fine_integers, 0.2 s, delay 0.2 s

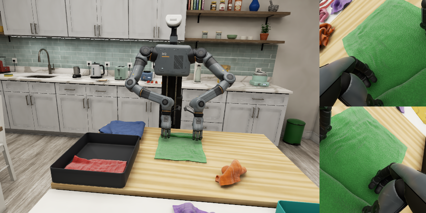R 455 -2 819, -35 -1 -94, 94 1 -35, 38, tips 17 19 124, 26 74 125, 6 74 125, -15 74 121. L 462 186 821, -34 2 -94, -94 -2 34, 38, tips 17 -20 124, 26 -74 125, 6 -74 124, -15 -74 121. Base. Camera 1736 33 1388, -96 -7 -28, -8 100 3
45459,-203,81948,-20206,-20354,3784,3779,1652,1945,12362,2596,7360,12457,560,7387,12470,-1502,7407,12076,46155,18602,82052,20577,-20250,-3780,3773,1655,-1964,12356,2600,-7404,12484,560,-7369,12444,-1496,-7366,12139,0,0,0

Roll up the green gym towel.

44917,-139,84135,-20705,-20873,2876,4637,1652,1628,12361,2598,7732,12458,560,7759,12470,-1503,7728,12076,45472,18490,84230,21069,-20761,-2712,4666,1655,-1598,12356,2602,-7726,12485,560,-7741,12444,-1498,-7788,12140,1,0,0
